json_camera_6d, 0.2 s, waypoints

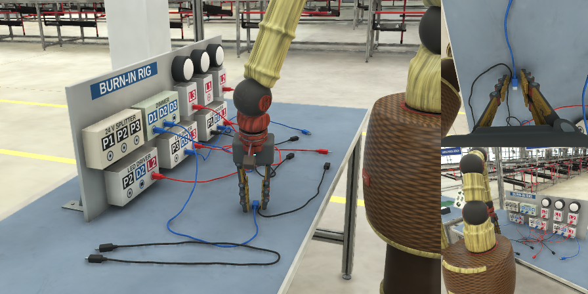R 83 130 1175, 6 85 53, -99 -2 14, 30. Camera 558, -4 -94 -35
{"arm": {"position": [0.083, 0.130, 1.175], "rotation": [-0.129, 0.534, -0.836, -0.990, -0.021, 0.140], "gripper": 0.030}}

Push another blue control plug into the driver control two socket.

{"arm": {"position": [0.083, 0.132, 1.177], "rotation": [-0.129, 0.532, -0.837, -0.990, -0.022, 0.139], "gripper": 0.030}}
